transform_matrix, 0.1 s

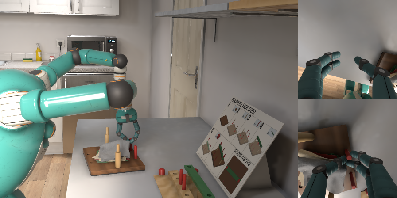R 488 17 70, 14 6 -99, 99 -2 14, 1, tips 0 -9 143, 12 15 147, -12 4 143. L 471 290 144, -1 0 -100, 26 -97 -1, 34, tips 0 26 146, 12 -25 147, -12 -25 146. Base. Camera 295 -1336 559, 19 96 -22, 98 -19 3
right matrix: 0.007 0.990 0.144 0.488 0.998 -0.017 0.065 0.017 0.066 0.143 -0.987 0.070; gripper: 0.001; thumb: 0.000 -0.009 0.143; index: 0.012 0.015 0.147; middle: -0.012 0.004 0.143
left matrix: 0.966 0.260 -0.010 0.471 0.260 -0.966 0.003 0.290 -0.008 -0.005 -1.000 0.144; gripper: 0.034; thumb: 0.000 0.026 0.146; index: 0.012 -0.025 0.147; middle: -0.012 -0.025 0.146
base: 0.000 0.000 0.000

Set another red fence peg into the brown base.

right matrix: 0.007 0.990 0.142 0.489 0.998 -0.016 0.063 0.018 0.064 0.141 -0.988 0.071; gripper: 0.028; thumb: 0.000 -0.026 0.146; index: 0.012 0.022 0.146; middle: -0.012 0.020 0.146
left matrix: 0.966 0.260 -0.009 0.471 0.260 -0.966 0.003 0.290 -0.008 -0.005 -1.000 0.144; thumb: 0.000 0.026 0.145
